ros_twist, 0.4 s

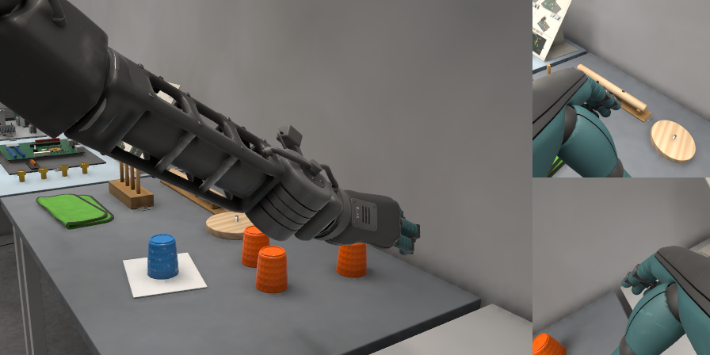R 259 -564 992, 77 29 -56, 35 -94 0, 96, tips 15 -12 123, 21 106 124, 4 106 125, -13 107 122. L 435 24 1048, 16 -71 -69, -96 -27 5, 96, tips 15 12 123, 21 -106 124, 4 -106 125, -13 -107 122. Base. Camera -451 -716 1262, 89 37 -27, 39 -92 2

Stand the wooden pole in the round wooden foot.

right_twist: {linear: {x: 0.000, y: 0.000, z: 0.000}, angular: {x: 0.00, y: 0.00, z: 0.00}}
right_gripper: {position: 0.096}
right_thumb: {thumb_x: 0.000, thumb_y: 0.000, thumb_z: 0.000}
right_index: {index_x: 0.000, index_y: 0.000, index_z: 0.000}
right_middle: {middle_x: 0.000, middle_y: 0.000, middle_z: 0.000}
right_ring: {ring_x: 0.000, ring_y: 0.000, ring_z: 0.000}
left_twist: {linear: {x: 0.000, y: 0.000, z: 0.000}, angular: {x: 0.00, y: 0.00, z: 0.00}}
left_gripper: {position: 0.096}
left_thumb: {thumb_x: 0.000, thumb_y: 0.000, thumb_z: 0.000}
left_index: {index_x: 0.000, index_y: 0.000, index_z: 0.000}
left_middle: {middle_x: 0.000, middle_y: 0.000, middle_z: 0.000}
left_ring: {ring_x: 0.000, ring_y: 0.000, ring_z: 0.000}
cmd_vel: {linear: {x: 0.153, y: 0.229}, angular: {z: -0.585}}
